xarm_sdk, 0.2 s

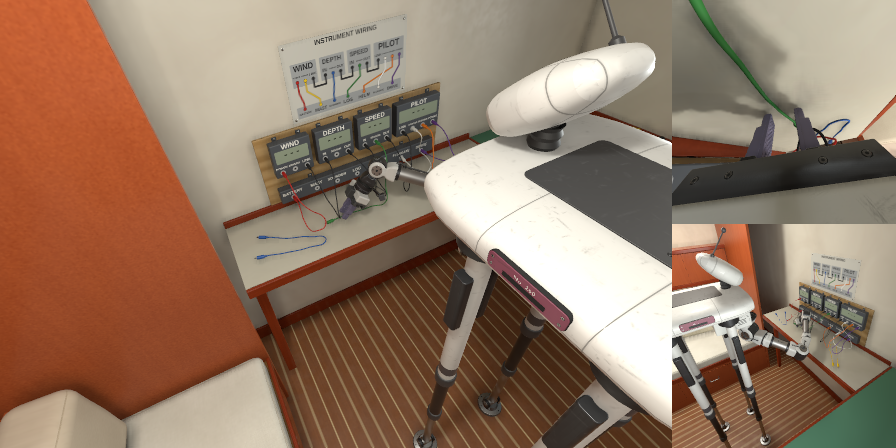R 752 159 818, 14 60 -79, -97 23 0, 29. Base. Camera -185 524 1705, 69 -24 -68, -42 -90 -11
arm.set_servo_cartesian([752.2, 159.2, 817.6, 179.9, 37.9, -103.3])
arm.set_gripper_position(225)
base.move(0.0, 0.0, 0.0)

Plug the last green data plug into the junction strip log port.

arm.set_servo_cartesian([751.2, 175.4, 816.6, 179.9, 37.9, -103.2])
base.move(-0.2, 0.0, 0.0)
